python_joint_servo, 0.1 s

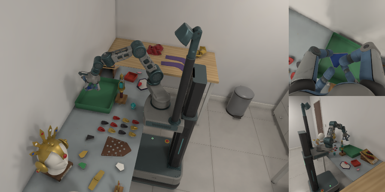R joints 60 -86 26 90 14 45 123, 619 22 968, 36 -1 -93, -29 -95 -10, 39, tips 0 -29 157, 21 0 125, 0 29 158, -21 0 125. Torso joints 572. Base. Camera 61 1210 2034, 8 -75 -66, -98 -17 8
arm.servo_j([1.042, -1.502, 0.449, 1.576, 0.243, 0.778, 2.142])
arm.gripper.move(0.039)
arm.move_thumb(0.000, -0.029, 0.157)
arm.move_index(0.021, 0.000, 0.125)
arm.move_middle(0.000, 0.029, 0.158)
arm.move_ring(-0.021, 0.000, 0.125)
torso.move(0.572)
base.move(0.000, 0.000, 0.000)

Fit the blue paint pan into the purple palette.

arm.servo_j([1.125, -1.491, 0.355, 1.641, 0.210, 0.801, 2.014])
arm.gripper.move(0.024)
arm.move_thumb(0.000, -0.024, 0.155)
arm.move_index(0.021, 0.000, 0.124)
arm.move_middle(0.000, 0.021, 0.156)
